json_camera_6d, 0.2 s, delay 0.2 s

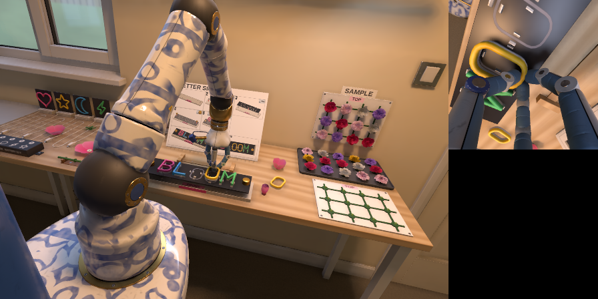R -33 61 896, -10 90 43, 20 -41 89, 6, tips 0 -12 147, 10 5 146, -9 5 146. Base. Camera 550, 8 -87 -48
{"arm": {"position": [-0.033, 0.061, 0.896], "rotation": [-0.974, -0.176, 0.140, 0.202, -0.407, 0.891], "gripper": 0.006, "thumb": [0.000, -0.012, 0.147], "index": [0.010, 0.005, 0.146], "middle": [-0.009, 0.005, 0.146]}, "base": [0.000, 0.000, 0.000]}

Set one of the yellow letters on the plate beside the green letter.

{"arm": {"position": [-0.033, 0.068, 0.900], "rotation": [-0.974, -0.176, 0.140, 0.202, -0.409, 0.890], "gripper": 0.000, "thumb": [0.000, 0.001, 0.140], "index": [0.004, -0.003, 0.141], "middle": [-0.004, -0.004, 0.141]}, "base": [0.000, 0.000, 0.000]}
